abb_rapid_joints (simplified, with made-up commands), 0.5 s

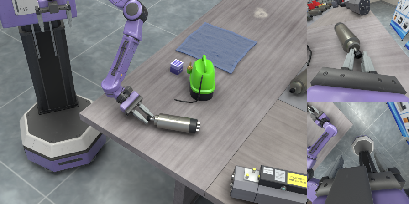R joints 143 4 65 84 114 100 -147, 420 50 1156, 0 0 -100, 0 -100 0, 94. L joints 78 35 55 79 -15 85 84, 649 347 779, 74 55 -37, 45 -83 -33, 25. Torso joints 740. Camera 1751 -13 2007, -68 23 -70, 31 95 2
T_ROB_R: MoveAbsJ [142.9,4.3,64.6,83.9,114.1,100.1,-147.4], v10, fine, tool0;
T_ROB_R: g_MoveTo 94.0;
T_ROB_L: MoveAbsJ [77.6,35.4,55.2,79.1,-15.0,85.1,84.1], v10, fine, tool0;
T_ROB_L: g_MoveTo 24.7;
Set_torso [740.3];

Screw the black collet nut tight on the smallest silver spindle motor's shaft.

T_ROB_R: MoveAbsJ [142.9,4.3,64.6,83.9,114.1,100.1,-147.5], v10, fine, tool0;
T_ROB_L: MoveAbsJ [76.4,37.9,57.3,81.2,-16.9,83.3,92.3], v20, fine, tool0;
T_ROB_L: g_MoveTo 22.1;
